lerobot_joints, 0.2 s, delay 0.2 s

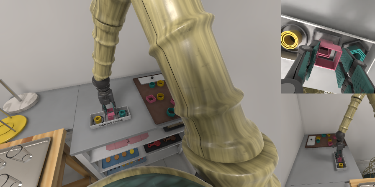R joints 144 -8 16 114 -9 -30 31, 642 -41 928, -1 -1 -100, -11 -99 1, 43. Torso joints 622. Base. Head -24 41. Camera 127 -33 1479, 69 -31 -66, -41 -91 0
{"j1.pos": 143.6, "j2.pos": -7.6, "j3.pos": 16.3, "j4.pos": 114.5, "j5.pos": -8.5, "j6.pos": -29.7, "j7.pos": 31.2, "grip.pos": 38, "t1.pos": 622.2, "forward.pos": 0.0, "left.pos": 0.0, "turn_left.pos": 0.0, "pan.pos": -23.9, "tilt.pos": 41.0}

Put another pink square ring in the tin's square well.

{"j1.pos": 143.0, "j2.pos": -7.7, "j3.pos": 17.0, "j4.pos": 114.3, "j5.pos": -8.3, "j6.pos": -29.4, "j7.pos": 31.2, "grip.pos": 35, "t1.pos": 622.2, "forward.pos": 0.2, "left.pos": 0.0, "turn_left.pos": 0.0, "pan.pos": -23.9, "tilt.pos": 41.0}
